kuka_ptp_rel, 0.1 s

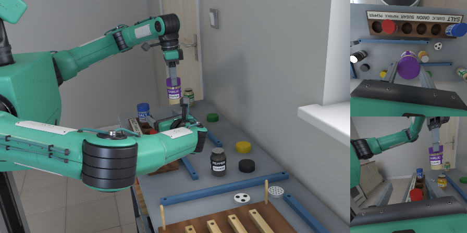R joints 88 29 -107 93 11 54 -112, 507 69 201, -45 89 0, 89 45 -1, 85. L joints 101 52 -83 107 100 -103 63, 549 265 265, 1 1 -100, -12 99 1, 52. Torso joints 537. Base. Camera 585 -1003 639, -3 92 -38, 100 0 -9

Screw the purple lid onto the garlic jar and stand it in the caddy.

R: PTP_REL {A1 0.03, A2 -3.24, A3 0.53, A4 -1.67, A5 0.39, A6 -0.84, A7 0.61}
L: PTP_REL {A1 1.20, A2 -0.37, A3 -0.26, A4 2.85, A5 1.22, A6 0.23, A7 14.37}
L: GRIP(42.8)
SET_torso({t1 -4.1})
